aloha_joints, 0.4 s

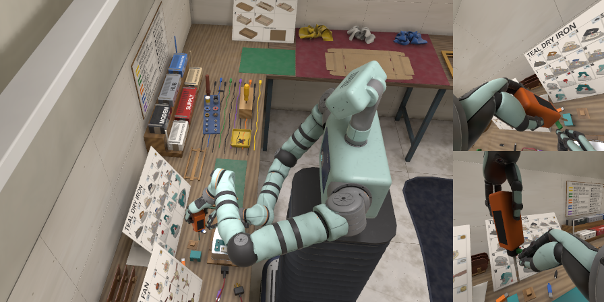R joints 33 -1 -68 81 -15 -95 170, 454 108 207, 68 48 -56, 68 -69 25, 0, tips 12 34 104, 20 41 105, 5 42 105. L joints 75 43 -79 105 83 -113 148, 492 126 290, 1 -3 -100, -86 -52 0, 36, tips 13 -14 105, 20 -63 105, 5 -63 105. Torso joints 400. Base. Camera 283 881 1487, 9 -67 -74, -99 -12 -1
[1.308, 0.753, -1.379, 1.837, 1.444, -1.964, 2.584, 0.45, 0.013, -0.014, 0.105, 0.020, -0.063, 0.105, 0.005, -0.063, 0.105, 0.571, -0.020, -1.186, 1.411, -0.266, -1.653, 2.962, 0.00, 0.012, 0.034, 0.104, 0.020, 0.041, 0.105, 0.005, 0.042, 0.105, 0.400, 0.000, 0.000, 0.000]

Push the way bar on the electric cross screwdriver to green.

[1.311, 0.756, -1.377, 1.840, 1.451, -1.966, 2.583, 0.27, 0.013, -0.040, 0.098, 0.019, -0.051, 0.102, 0.005, -0.048, 0.101, 0.476, 0.001, -1.169, 1.504, -0.337, -1.655, 2.908, 0.01, 0.012, 0.038, 0.103, 0.020, 0.040, 0.105, 0.005, 0.040, 0.105, 0.400, 0.000, 0.000, 0.000]
